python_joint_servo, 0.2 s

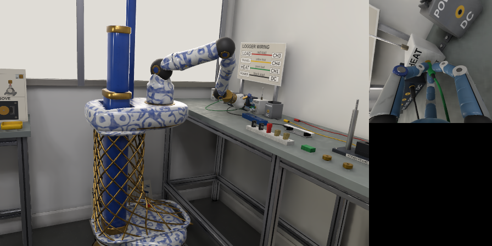R joints 54 64 50 129 -5 -59 133, 625 -44 891, 94 1 -34, -34 0 -94, 9, tips 0 -12 145, 10 6 142, -11 7 143. Torso joints 525. Base. Camera -533 -1438 1190, 45 86 -23, 89 -44 7
arm.servo_j([0.939, 1.116, 0.872, 2.252, -0.085, -1.028, 2.327])
arm.gripper.move(0.009)
arm.move_thumb(0.000, -0.012, 0.145)
arm.move_index(0.010, 0.006, 0.142)
arm.move_middle(-0.011, 0.007, 0.143)
torso.move(0.525)
base.move(0.000, 0.000, 0.000)

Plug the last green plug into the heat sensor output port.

arm.servo_j([0.922, 1.122, 0.873, 2.224, -0.072, -1.012, 2.323])
arm.move_thumb(0.000, 0.010, 0.131)
arm.move_index(-0.011, -0.007, 0.126)
arm.move_middle(0.012, -0.007, 0.125)
